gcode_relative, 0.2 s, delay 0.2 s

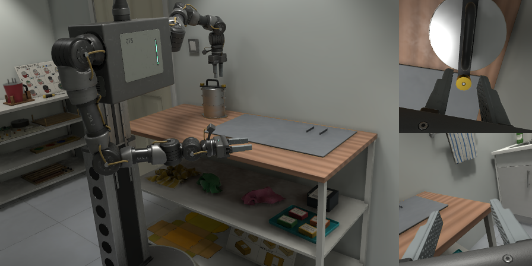R 475 137 932, 80 61 0, 61 -80 0, 64. L -39 812 1046, 0 0 -100, 20 98 0, 33. Base. Camera 1097 -1074 1438, -54 78 -32, 83 55 -7

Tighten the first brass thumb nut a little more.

T2 G91 G1 X9.9 Y-0.7 Z-7.1 A0.1 B0.0 C16.6 S32.7
